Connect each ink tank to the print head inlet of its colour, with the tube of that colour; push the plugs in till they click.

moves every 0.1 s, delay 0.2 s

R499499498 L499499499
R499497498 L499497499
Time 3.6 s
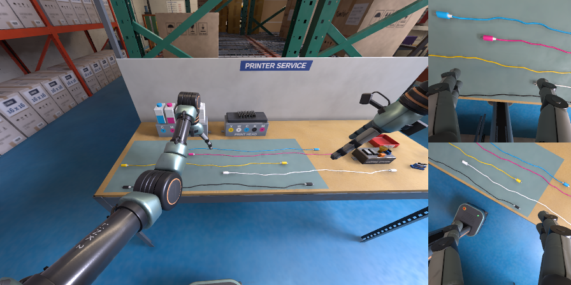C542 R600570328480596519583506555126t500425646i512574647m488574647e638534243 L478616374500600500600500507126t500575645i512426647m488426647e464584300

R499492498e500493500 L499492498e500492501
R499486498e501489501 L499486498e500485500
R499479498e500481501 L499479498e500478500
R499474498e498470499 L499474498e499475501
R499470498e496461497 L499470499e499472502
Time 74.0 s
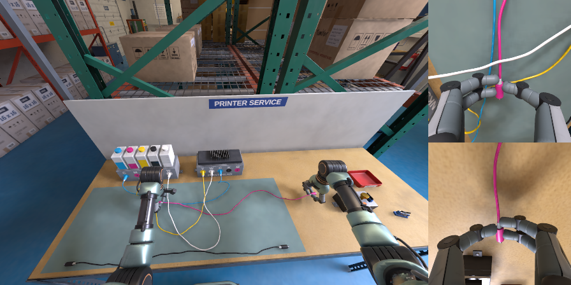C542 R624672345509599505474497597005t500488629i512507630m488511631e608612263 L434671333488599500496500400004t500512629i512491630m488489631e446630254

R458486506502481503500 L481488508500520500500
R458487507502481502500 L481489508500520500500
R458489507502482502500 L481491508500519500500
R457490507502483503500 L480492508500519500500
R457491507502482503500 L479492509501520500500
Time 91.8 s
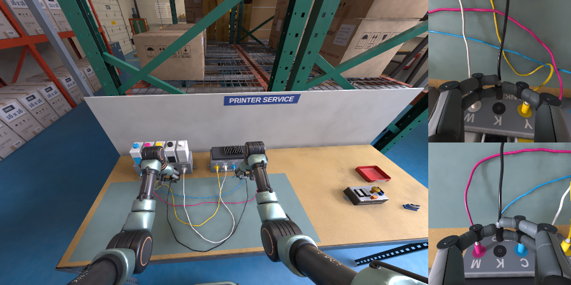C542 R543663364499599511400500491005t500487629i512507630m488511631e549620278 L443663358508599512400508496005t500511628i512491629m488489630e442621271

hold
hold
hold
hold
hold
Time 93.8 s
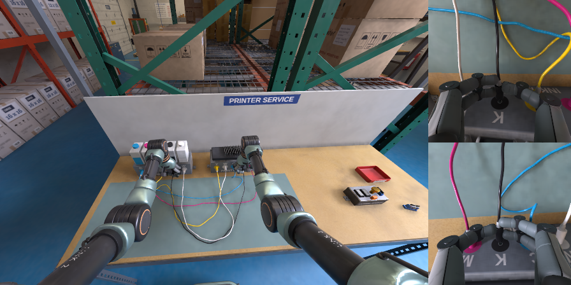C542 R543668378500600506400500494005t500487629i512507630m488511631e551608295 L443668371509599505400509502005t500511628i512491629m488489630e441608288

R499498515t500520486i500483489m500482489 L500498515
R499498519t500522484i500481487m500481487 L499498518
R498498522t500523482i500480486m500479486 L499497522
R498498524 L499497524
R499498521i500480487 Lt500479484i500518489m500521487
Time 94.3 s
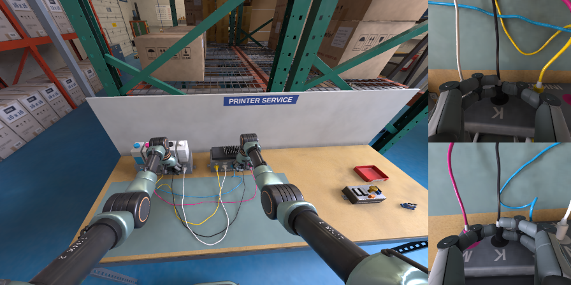C541 R542668384500600504400500495005t500487629i512507630m488511631e551601305 L443668377509599504400509502005t500511628i512491629m488489630e440601298

R499497516 L499496517
R499498508 L500497507
R500498498 L500497498
R500498495 L500497495
hold
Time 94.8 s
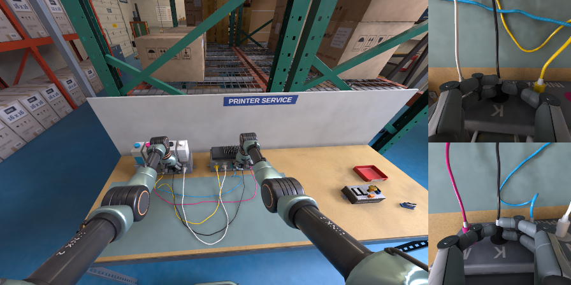C541 R542668385500600505400500495004t500487629i512506630m488510631e551599306 L443668378509599505400509502005t500511629i512491629m488489631e440600299

R500498497 L500497497
hold
Rt500522483i500481488m500480487 Lt500478483i500519488m500522486
Rt500519486i500485490m500483489 Lt500482486i500515491m500518489
R500499498t500509494i500497496m500494495 Lt500494495i500504497m500506495
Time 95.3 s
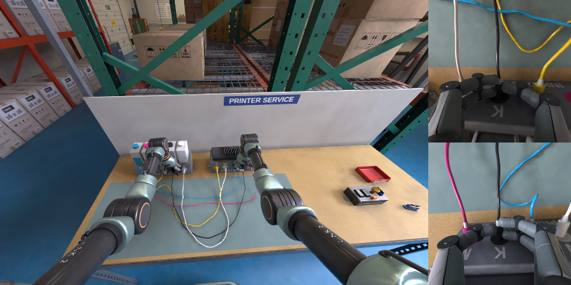C542 R542668381500600506400500495004t500487629i512506630m488511631e551605298 L443668374509599505400509502005t500511629i512491629m488489631e441605291

Rt500498500i500508500m500504499 L500498498t500506501i500493500m500495499
Rt500495501i500511501m500506500 Lt500509502i500490501m500492500
Rt500494501i500511501m500506500 Lt500510502i500489501m500492500
Rt500495500i500506500m500505500 Lt500506500i500493501
R500495498t500498500i500502500m500502500 L500496497t500502499i500498500m500498500
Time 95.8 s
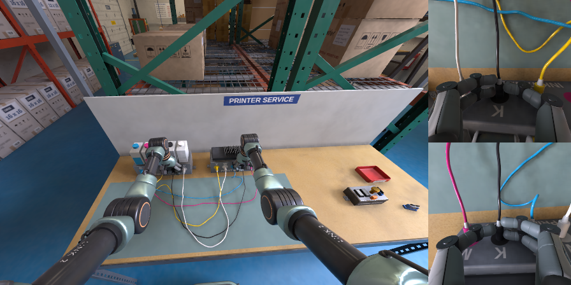C542 R542668381500600506400500494010t500485629i512512630m488514631e551605298 L443668374509599505400509502013t500516629i512486630m488485630e441605291

R500491496 L500491496t500499499
R500486492t500501500i500499500 L501486491i500501500
R501483486 L501483485
R502484477 L502484477
R503487469 L502487470
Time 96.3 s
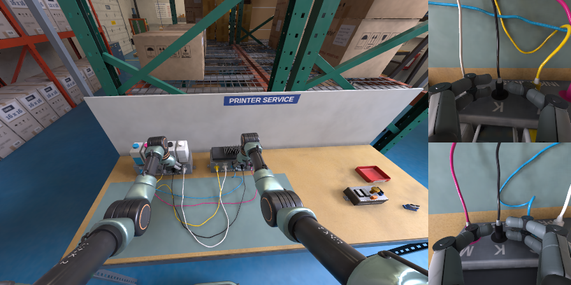C542 R542665379500600506400500494019t500481630i512518631m488517631e551606296 L443665372509599505400509502023t500521629i512480630m488480631e441607289

R502492474 L502492474
hold
hold
R500500501
hold
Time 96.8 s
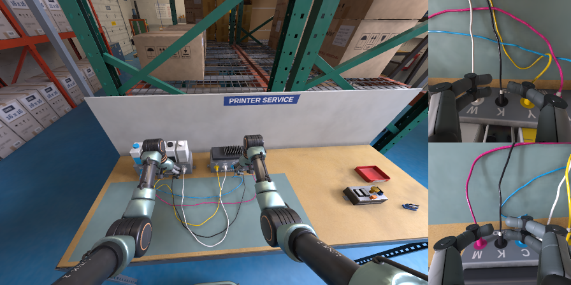C542 R543659370500600506400500494018t500482629i512517631m488517631e551615288 L444659363509599506400509502023t500520629i512481631m488480631e442615281

hold
L500498497
R500498497 L501497497
R500498498
hold
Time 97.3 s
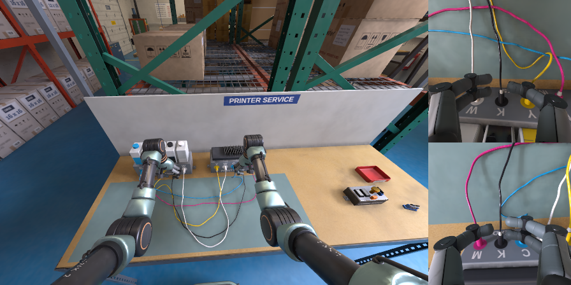C542 R543660369500600506400500495018t500482629i512517631m488517631e551615288 L444660362509599505400509502023t500520629i512481631m488480631e442615281

hold
R502491494507500500500t500494500i500506500m500506500 L499492493507499501500t500506500i500494500m500494500
R505484488515500501500t500487501i500512500m500512500 L497484487514498502500t500510501i500490500m500491500
R506480482518500501500t500488500 L496480482518497503500
R506479482518500501500 L496479482518497503500t500506500
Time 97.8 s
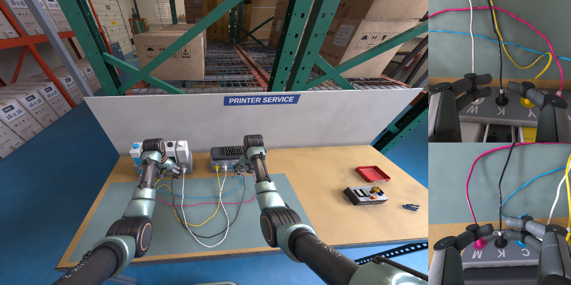C542 R543659369500600509400500494020t500481629i512518631m488518631e551616285 L444659362509599508400509502024t500521629i512480631m488480631e442617278

R505480485518499501500t500497500 L497481484518497503500
R506482487517499501500 L497482486518497503500m500499500
R506482487517500501500 L497482486517497502500
R506482486518500501500 L497482485517497502500
R505481484518500501500 L497482485518497503500
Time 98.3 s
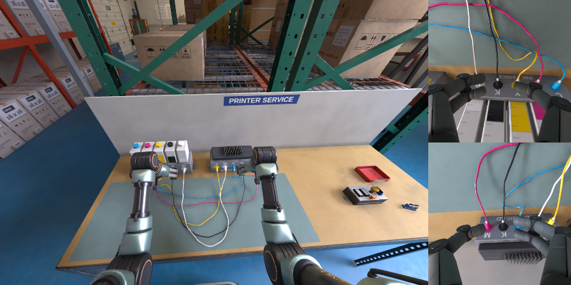C542 R546648362497592540400500494043t500469630i512529631m488529631e551628267 L442649355503592540400504498042t500531629i512471631m488471631e446628260

R505482485516500501500 L496482485517497503500
R504488491510500501500 L498488490510498502500
R502496497504500500500 L499495497504499501500
R500500501
L500501501
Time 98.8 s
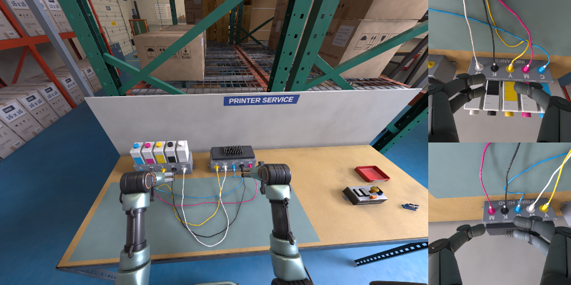C542 R549640357496577564400500494043t500469630i512529631m488529631e553632250 L440640349496577563400501494043t500531629i512471631m488471631e450632243

hold
hold
hold
L500499498
hold
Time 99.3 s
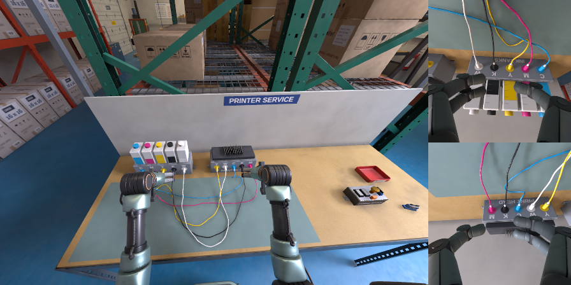C542 R549640357496577564400500494043t500469630i512529631m488529631e553632249 L440640349496577564400500494043t500531629i512471631m488471631e451632242

hold
hold
hold
hold
hold
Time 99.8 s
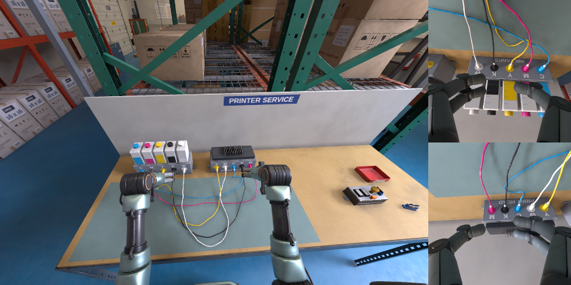C542 R549640357496577564400500494043t500469630i512529631m488529631e553632249 L440640349496577564400500494043t500531629i512471631m488471631e451632242

hold
hold
hold
hold
hold
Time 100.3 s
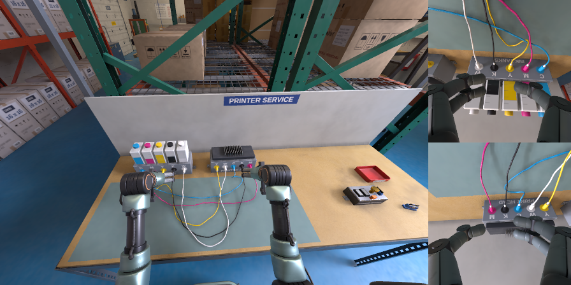C542 R549640357496577564400500494043t500469630i512529631m488529631e553632249 L440640349496577564400500494043t500531629i512471631m488471631e450632242

hold
hold
hold
hold
hold
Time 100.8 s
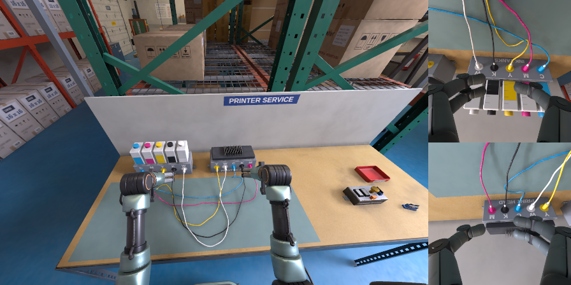C542 R549640357496577564400500494043t500469630i512529631m488529631e553632249 L440640349496577564400500494043t500531629i512471631m488471631e450632242

done
